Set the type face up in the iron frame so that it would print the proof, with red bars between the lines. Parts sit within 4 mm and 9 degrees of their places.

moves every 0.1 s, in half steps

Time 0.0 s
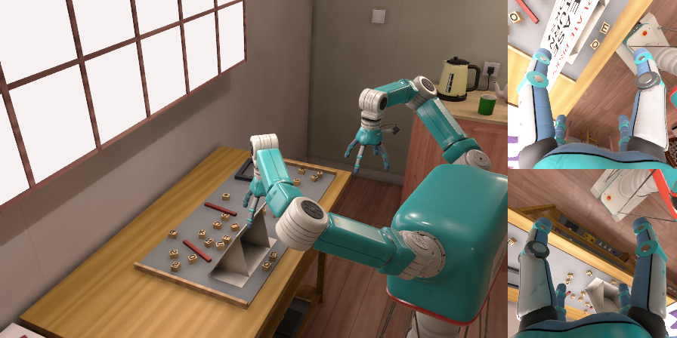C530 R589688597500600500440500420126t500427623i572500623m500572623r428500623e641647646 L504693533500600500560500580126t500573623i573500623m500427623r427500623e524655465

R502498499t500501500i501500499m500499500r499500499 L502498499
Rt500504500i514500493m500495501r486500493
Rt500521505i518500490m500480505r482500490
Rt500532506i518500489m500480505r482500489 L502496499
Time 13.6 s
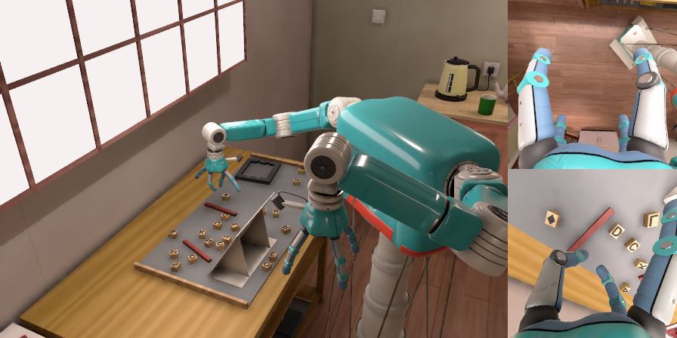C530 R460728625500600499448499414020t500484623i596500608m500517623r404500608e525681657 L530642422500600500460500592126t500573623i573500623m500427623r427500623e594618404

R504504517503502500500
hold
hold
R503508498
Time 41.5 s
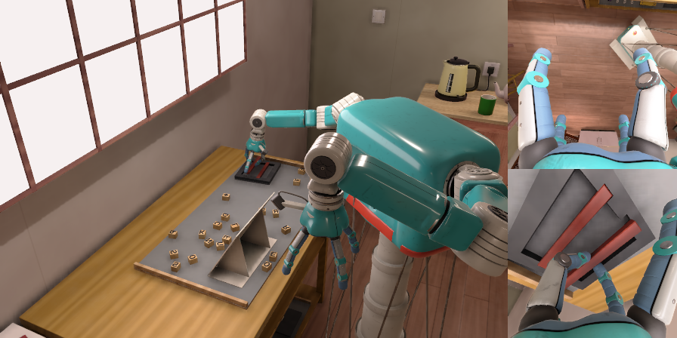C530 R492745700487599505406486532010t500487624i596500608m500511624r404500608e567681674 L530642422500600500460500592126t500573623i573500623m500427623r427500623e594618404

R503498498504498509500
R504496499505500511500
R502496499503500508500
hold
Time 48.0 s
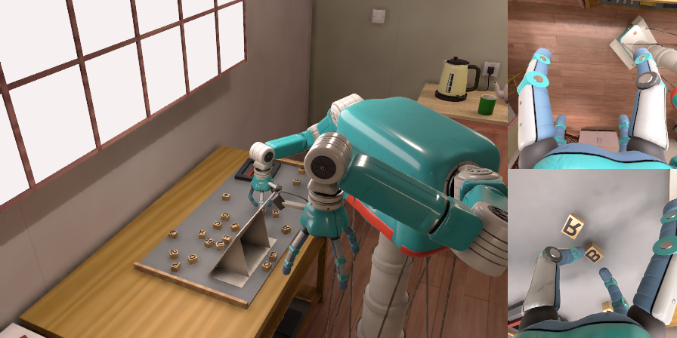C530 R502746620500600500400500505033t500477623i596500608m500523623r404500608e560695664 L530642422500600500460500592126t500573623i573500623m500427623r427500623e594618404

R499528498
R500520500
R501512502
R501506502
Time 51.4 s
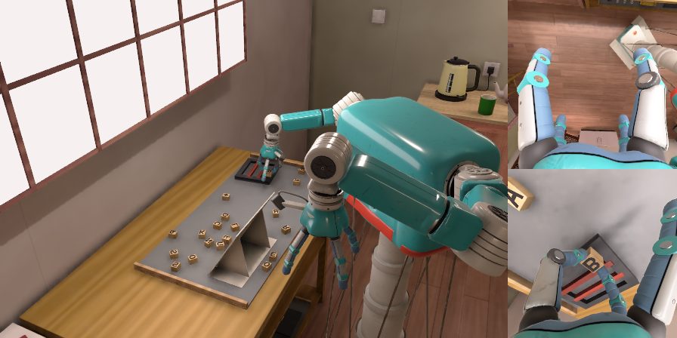C530 R509743682492600502403491524023t500482623i596500608m500517623r404500608e585678675 L530642422500600501460500592126t500573623i573500623m500427623r427500623e594618404

R517488620503512505500
R514490606501510504500
R510492572
R504494537501504502500
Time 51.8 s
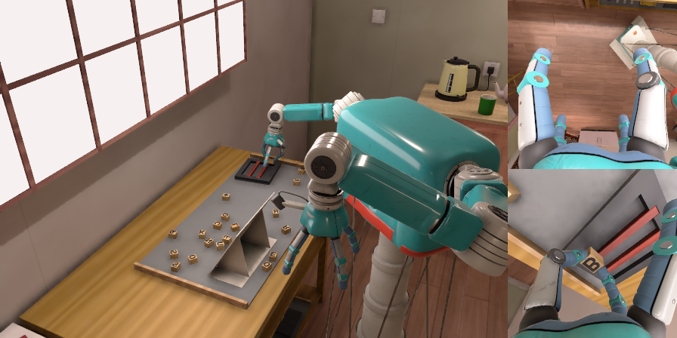C530 R512741704489599503406489531023t500482623i596500608m500517623r404500608e584675677 L530642422500600501460500592126t500573623i573500623m500427623r427500623e594618404

R502498513
R501498504
hold
hold
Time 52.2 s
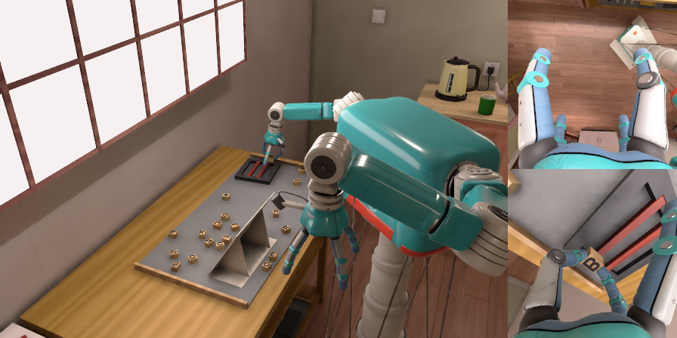C530 R512741707489599504406488532023t500482623i596500608m500517623r404500608e584675677 L530642422500600500460500592126t500573623i573500623m500427623r427500623e594618404

R502500499501500502500
R502502499501498502500
R501506502500496503500
R500510503498496504500
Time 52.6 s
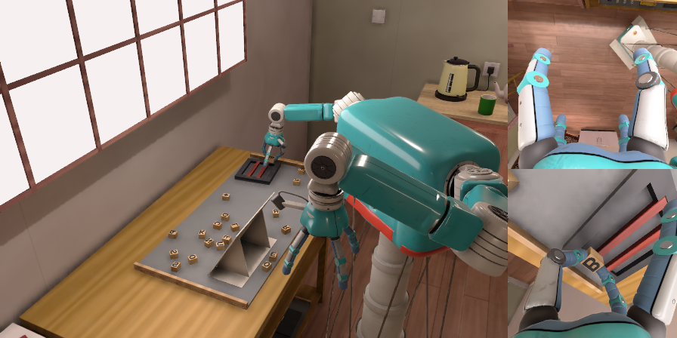C530 R512742707487599504406487530023t500482623i596500608m500517623r404500608e584676676 L530642422500600500460500592126t500573623i573500623m500427623r427500623e594618404

R500508503498498504500
R501504502
R501508502501500502500
R501514502
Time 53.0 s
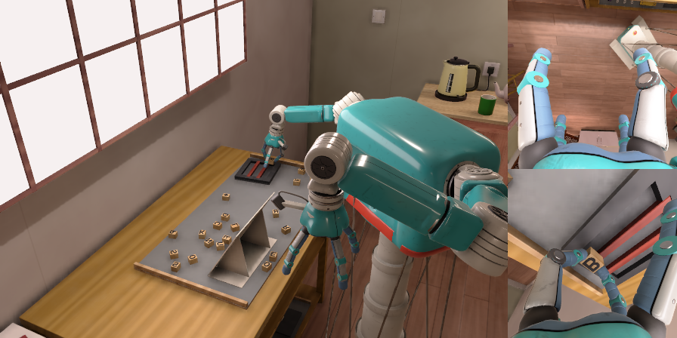C530 R512745707486599504406485530023t500482623i596500608m500517623r404500608e585677676 L530642422500600500460500592126t500573623i573500623m500427623r427500623e594618404

R500514500
R500510500
R502506499
R504504499
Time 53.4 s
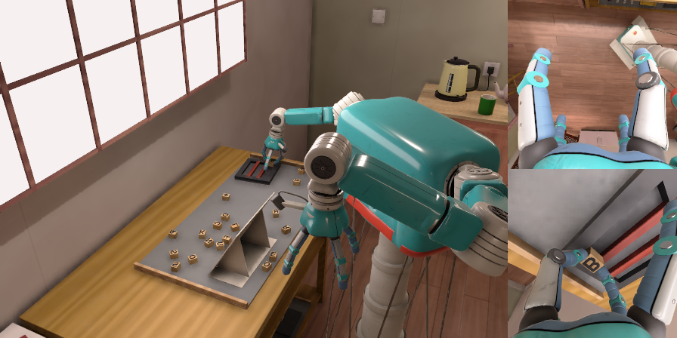C530 R512747707485599504406485530023t500482623i596500608m500517623r404500608e584678675 L530642422500600500460500592126t500573623i573500623m500427623r427500623e594618404

R503502500499500496500
R500502503499500491500
R497506502497500490500
R497506502496500488500
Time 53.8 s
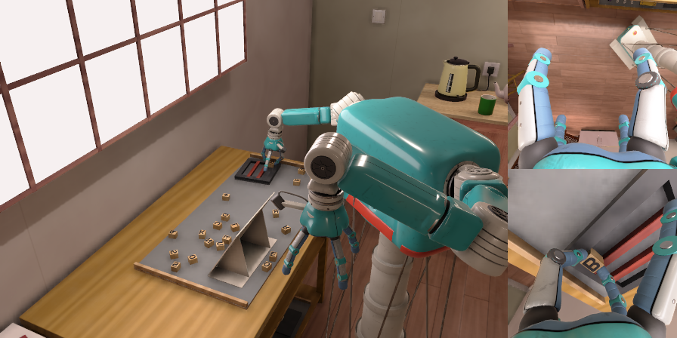C530 R512749707492600502405491530023t500482623i596500608m500518623r404500608e581678676 L530642422500600500460500592126t500573623i573500623m500427623r427500623e594618404

R498502504496500488500
R498500504497500492500
R498498501499500496500
hold
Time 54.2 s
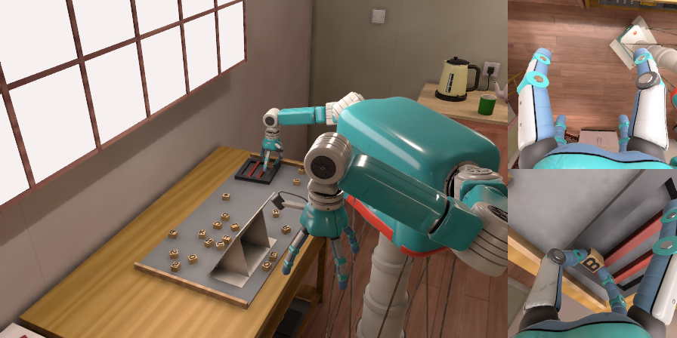C530 R512749708497600501405497530023t500482623i596500608m500517623r404500608e576678676 L530642422500600500460500592126t500573623i573500623m500427623r427500623e594618404

hold
Rt500494500m500508500
Rt500491500m500509499
Rt500490499m500508498
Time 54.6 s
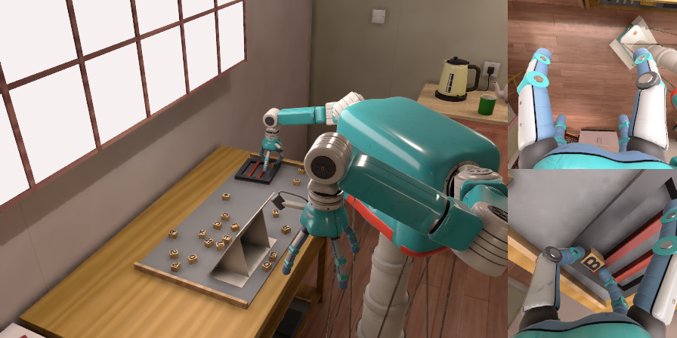C530 R512749708497600501405497530035t500475623i596500608m500523623r404500608e576678676 L530642422500600500460500592126t500573623i573500623m500427623r427500623e594618404

Rt500497500m500504500
Rt500503501m500500501
Rt500504501m500498501
hold
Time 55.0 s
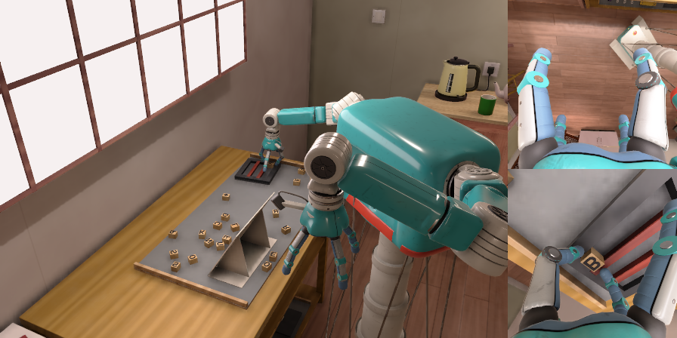C530 R512749708497600501405497530035t500476623i596500608m500524623r404500608e576678676 L530642422500600500460500592126t500573623i573500623m500427623r427500623e594618404

hold
Rt500501500
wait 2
R501490502
R500484500
R497484495
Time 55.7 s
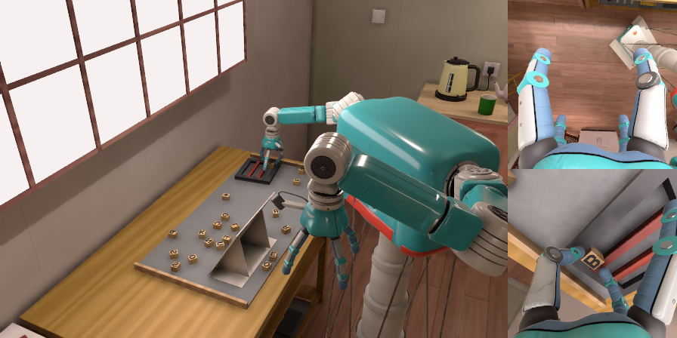C530 R512747708497600501405497530033t500477623i596500608m500523623r404500608e577677676 L530642422500600500460500592126t500573623i573500623m500427623r427500623e594618404

R491486487
R474490464500498500500
R456492438
R440492420499498498500
